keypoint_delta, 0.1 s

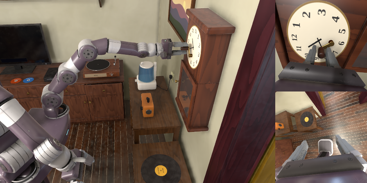R -189 707 458, 37 90 23, 6 22 -97, 94. L 242 454 1024, 99 1 11, -1 100 6, 34. Camera 1997, 0 58 81, 100 1 0

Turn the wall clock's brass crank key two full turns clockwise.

R500500500 L500500499501475499500526502
